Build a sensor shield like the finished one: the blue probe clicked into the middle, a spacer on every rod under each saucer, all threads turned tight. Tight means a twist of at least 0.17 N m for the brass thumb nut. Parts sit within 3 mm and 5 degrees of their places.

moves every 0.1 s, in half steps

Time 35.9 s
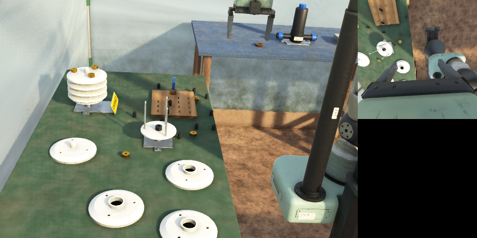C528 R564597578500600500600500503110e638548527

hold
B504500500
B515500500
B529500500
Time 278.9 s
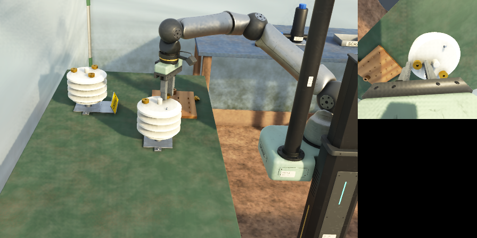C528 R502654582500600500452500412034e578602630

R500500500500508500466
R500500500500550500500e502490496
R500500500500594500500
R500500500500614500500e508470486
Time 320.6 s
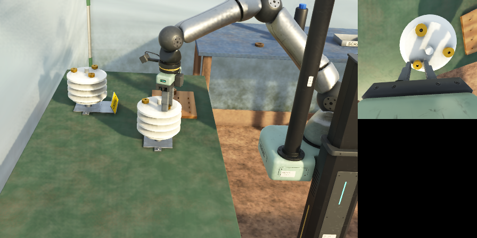C528 R503654561500600500520500598034e580578604

R501500497500382500500e485530530
R500502500500384500500
R498502501500384500500
R500500500502382499500e484532525
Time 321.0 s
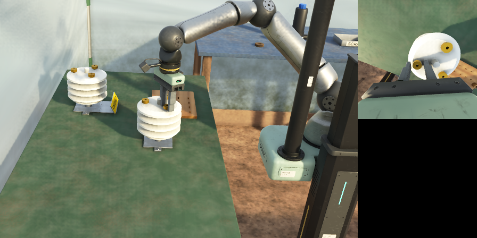C528 R503654561500600500445500584034e578584610

R500500500500382500500
R500500500500382500500e486534524
R500500500500382500500
R499500498500382500500
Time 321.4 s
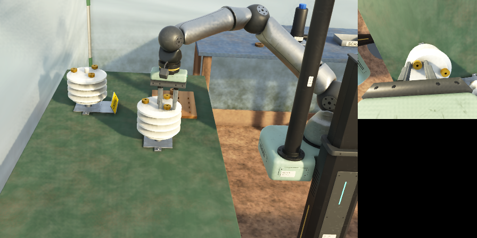C528 R503654561500600500400500498034e575592615

R500500500500384500500e488534519
R500500500500384500500
R500502500500382500500e487534514
R502500499500390500500
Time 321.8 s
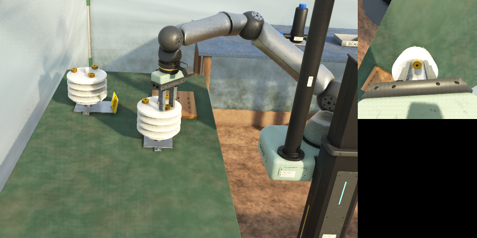C528 R503654561500600500430500429034e572599619

R500500500500432500500
R500500500500476500500
hold
hold
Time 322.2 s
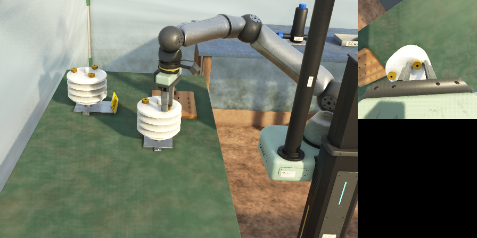C528 R503654561500600500466500406034e571601620

R500500500500550500466e503490498
R500500500500600500500
R500500500500618500500e511470487
R500500500500618500500
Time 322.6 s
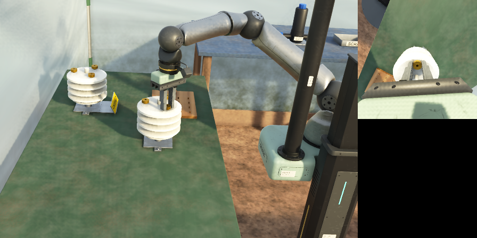C528 R503654561500600500426500433022e573596618

R500500500500618500500e512468484
R500500500500618500500
R500500500500618500500e511468480
R500500500502618499500
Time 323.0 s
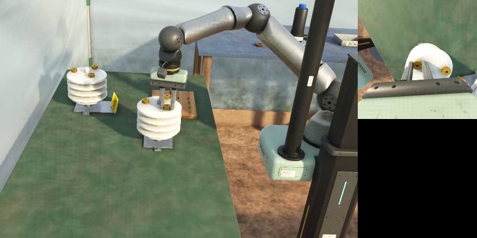C528 R503654561500600500404500527022e576589614

R500500500502618499500e511470475
R499500498500618500500
R499500498500618500500
R500500500500616500500e512472472
